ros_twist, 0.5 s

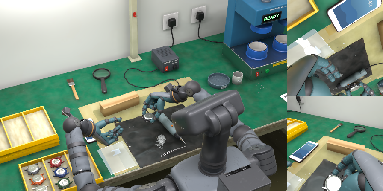R 562 -34 96, -8 57 -82, 99 17 2, 28, tips 15 14 124, 15 68 125, 7 45 65, -10 42 58, -22 41 53. L 538 99 116, 16 -99 -1, 0 -1 100, 31, tips 15 -24 124, 24 -70 125, 7 -70 126, -10 -40 66, -21 -39 59. Camera -718 567 1337, 71 -32 -63, -42 -91 0

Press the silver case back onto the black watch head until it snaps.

right_twist: {linear: {x: -0.033, y: 0.032, z: -0.017}, angular: {x: -0.02, y: 0.02, z: 0.00}}
right_gripper: {position: 0.013}
right_thumb: {thumb_x: 0.004, thumb_y: 0.001, thumb_z: 0.000}
right_index: {index_x: 0.000, index_y: 0.000, index_z: 0.000}
right_middle: {middle_x: 0.000, middle_y: 0.000, middle_z: 0.000}
right_ring: {ring_x: 0.000, ring_y: 0.000, ring_z: 0.000}
right_little: {little_x: 0.000, little_y: 0.000, little_z: 0.000}
left_twist: {linear: {x: 0.000, y: 0.000, z: 0.000}, angular: {x: 0.00, y: 0.00, z: 0.00}}
left_gripper: {position: 0.056}
left_thumb: {thumb_x: -0.001, thumb_y: 0.030, thumb_z: 0.000}
left_index: {index_x: 0.000, index_y: -0.029, index_z: 0.000}
left_middle: {middle_x: 0.000, middle_y: -0.029, middle_z: 0.000}
left_ring: {ring_x: 0.000, ring_y: 0.000, ring_z: 0.000}
left_little: {little_x: 0.000, little_y: 0.000, little_z: 0.000}
